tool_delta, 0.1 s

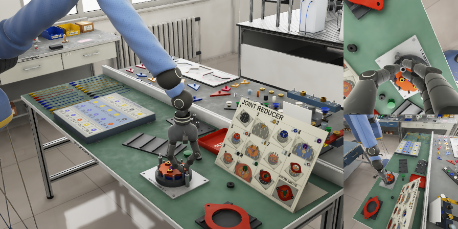R 0 810 1322, -2 100 -1, -100 -2 -4, 4, tips 0 -13 176, 15 13 177, -15 14 178. Base. Camera 905, -2 41 91, 100 6 0

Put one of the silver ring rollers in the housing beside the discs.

R500498505500500500497t500502499i500498500m500499499
